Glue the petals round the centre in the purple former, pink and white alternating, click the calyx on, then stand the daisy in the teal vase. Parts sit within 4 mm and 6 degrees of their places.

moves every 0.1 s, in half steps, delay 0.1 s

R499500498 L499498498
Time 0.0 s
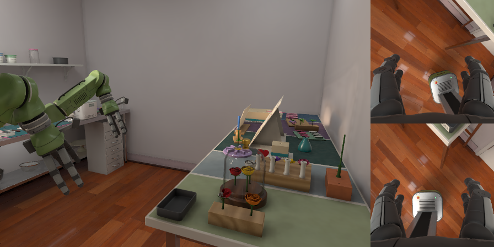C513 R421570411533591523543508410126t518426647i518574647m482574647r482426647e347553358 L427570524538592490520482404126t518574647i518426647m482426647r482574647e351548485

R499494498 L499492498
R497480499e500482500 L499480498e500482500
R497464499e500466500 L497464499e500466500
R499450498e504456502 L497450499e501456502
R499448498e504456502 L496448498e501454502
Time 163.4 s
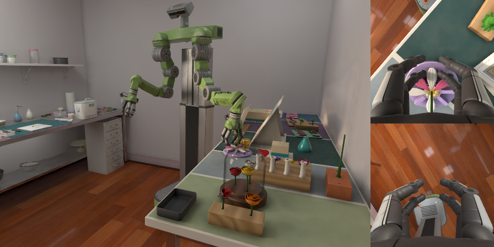C513 R397580680475593472440508580031t518476646i518523647m482523647r482477647e461546752 L564599576493598517593501536026t518521647i518479647m482480647r482520647e542536638

Lr500503500
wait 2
L501496502
L499490503m500497501
L500484504
L500480504500498500500t500499500i500501500m500502500r500498500
L503468505498490501500t500498499i500503499m500503499r500497499
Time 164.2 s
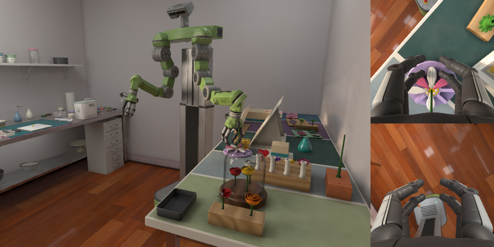C513 R398580680475593472440508580031t518476646i518523647m482523647r482477647e461546752 L564597577493598517593500537027t518522647i518479647m482477647r482523647e542536639

L506452506495478503500t500499500i500501500m500503500r500498500
L509436506492462507500
L511422507491450508500
L515406510487436506500
L518394510484428505500
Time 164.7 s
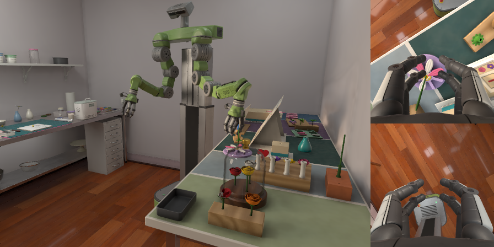C513 R398580680475593472440508580031t518476646i518523647m482523647r482477647e461546752 L566581577485599506576507564025t518520647i518480647m482480647r482521647e544530642

L518388510483424506500e501466537
L517386509483422503500
L514388508483422499500
L514388508482422497500e485474530
Re500500500 L514390508482426494500e491490512
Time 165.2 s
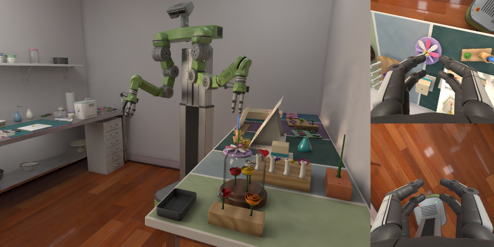C513 R398580680475593472440508580031t518476646i518523647m482523647r482477647e462546752 L571551578490597478515523596025t518520647i518480647m482480647r482521647e542520653

L513396506486428492500e491490501
L510414505490440492500e491486494
L509430504491452494500e494484490
L507454503494466494500e497488490
L502472503498480497500e498492492
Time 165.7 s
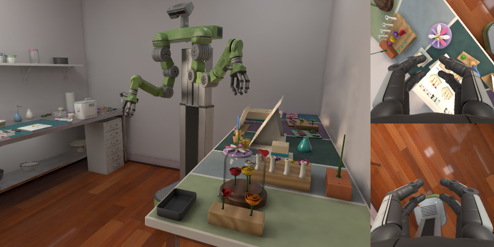C513 R397580680475593472440508580031t518476646i518523647m482523647r482477647e462546752 L575527579512594467465535587025t518520647i518480647m482480647r482521647e540517653

L501486502499492498500e499496494
Le499498498
hold
L499498503500500500500
hold
hold
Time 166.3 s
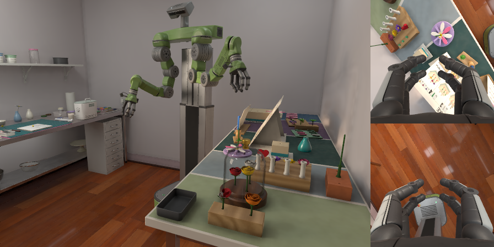C513 R398580680475593472440508580031t518476646i518523647m482523647r482477647e462546752 L575525579515593468460536584025t518520647i518480647m482480647r482521647e540516653

B495501502
B487504505
B477507509
B468510513
B460512517
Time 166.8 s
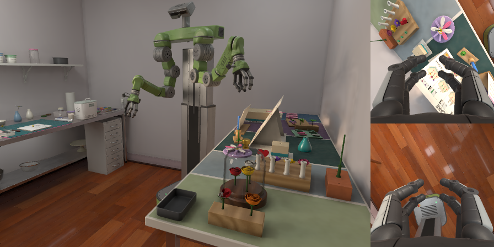C513 R403580681476593472439508578031t518476646i518523647m482523647r482477647e466546755 L582525584517593468459536584025t518520647i518480647m482480647r482521647e545516656

B453514520
B447515522
B442516524
B438517526
B435518527
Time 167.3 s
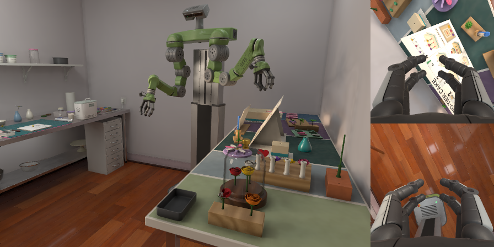C513 R433580690478593470432508573031t518476646i518523647m482523647r482477647e487546766 L619525607519593470452536580025t518520647i518480647m482480647r482521647e573516674

B434519528
B436518527
B436518526
B440517525
L494498501 B444516524
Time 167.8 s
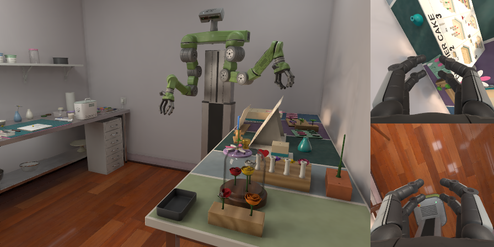C513 R467579703481593468425508566031t518476646i518523647m482523647r482477647e513546785 L661525640521593472444536575025t518520647i518480647m482480647r482521647e609516702

B451514521
B457512518
B465510515
B473508511
B482506507
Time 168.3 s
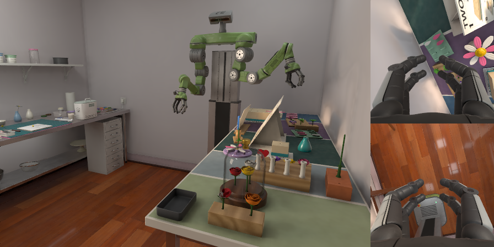C513 R490579715483593466421508560031t518476646i518523647m482523647r482477647e531546800 L688525666523593473439536570025t518520647i518480647m482480647r482521647e632516725

B491503503
hold
hold
hold
hold
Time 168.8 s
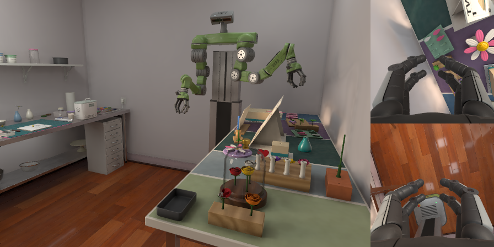C513 R492580716484593466420508560031t518476646i518523647m482523647r482477647e534546803 L691525668524593473438536570025t518520647i518480647m482480647r482521647e637516729

hold
hold
hold
hold
hold
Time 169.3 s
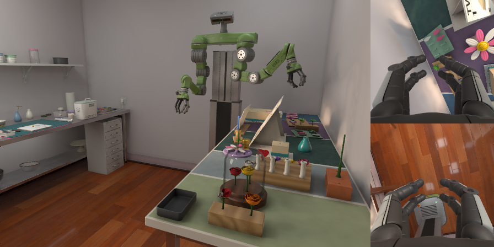C513 R493580716484593466420508560031t518476646i518523647m482523647r482477647e534546803 L691525669524593473438536570025t518520647i518480647m482480647r482521647e637516729

L500506496501492502500t500501500i500498500m500499500r500501500
L505518490499484503500
L515534479500468507500i500499500
L524552469501452509500
L531572458498436513500
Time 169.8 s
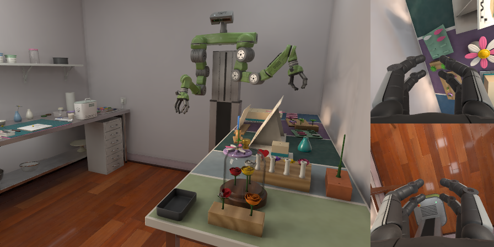C513 R492580716484593466420508560031t518476646i518523647m482523647r482477647e534546803 L693530665524595478425533558027t518521647i518478647m482479647r482521647e638517727

L536586448495424515500
Re500498500 L542594446493416516500e530514454
L543596448490412515500e531512455
Re500500500 L543596451487412513500e531510458
L544596453485410509500
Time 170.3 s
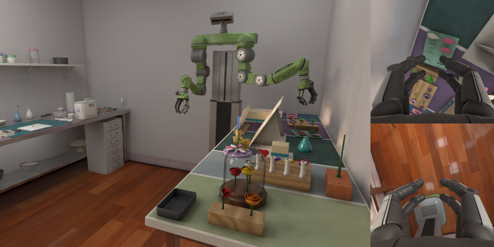C513 R493580716484593466420508560031t518476646i518523647m482523647r482477647e534546803 L704555651521597491403520489027t518521647i518478647m482479647r482522647e645519715

L542596458484410508500
L541596459480412505500
L538596463479414501500
L535592465480418498500
L529576471482430497500
